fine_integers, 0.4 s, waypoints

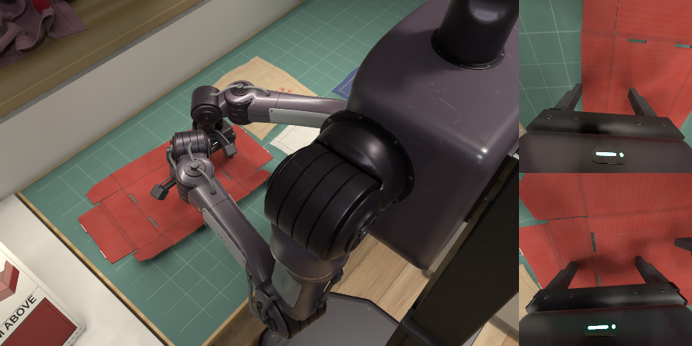R 508 -7 15, 2 0 -100, 12 99 0, 110. L 434 112 38, 4 0 -100, 99 -13 4, 87. Base. Camera -75 503 979, 39 -47 -79, -74 -67 3
50774,-675,1466,1936,31176,0,11000,43353,11244,3783,23404,20610,459,8684,0,0,0

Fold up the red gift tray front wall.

49933,-717,-751,1806,31397,126,11000,44632,11083,4826,23214,20611,652,8415,1,-9,2
